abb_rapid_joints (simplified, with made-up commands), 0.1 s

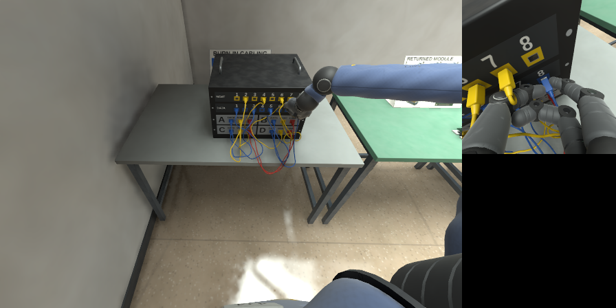R joints 98 65 -112 110 -50 -44 -100, 866 -524 1003, 68 -28 -68, -61 -73 -31, 0, tips 0 1 168, 15 27 177, -15 -24 120. Torso joints 755. Base. Head -14 46. Camera 132 -27 1571, 67 -16 -72, -24 -97 0
MoveAbsJ [98.0,65.4,-112.2,109.6,-50.1,-44.2,-99.8], v10, fine, tool0;
g_MoveTo 0.0;
Set_thumb [0.0,1.0,167.9];
Set_index [15.2,27.0,177.3];
Set_middle [-15.2,-24.0,119.9];
Set_torso [754.6];
Set_base [0.0,0.0,0.0];
Set_head [-13.7,46.2];

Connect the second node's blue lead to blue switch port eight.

MoveAbsJ [98.0,65.3,-112.1,109.1,-49.9,-43.8,-100.2], v20, fine, tool0;
Set_thumb [0.0,15.9,158.0];
Set_index [15.2,0.4,167.8];
Set_middle [-15.2,-25.2,118.7];
Set_head [-13.6,46.2];
